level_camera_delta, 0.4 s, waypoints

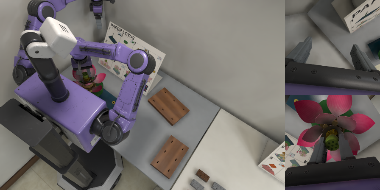R -251 880 659, 0 100 1, -96 0 -27, 31. L -209 827 1038, 0 100 0, 8 0 -100, 94. Base. Camera 1085, 6 85 52, 100 -7 0

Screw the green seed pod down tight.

R500500499500523500495 L500500500 B500500500
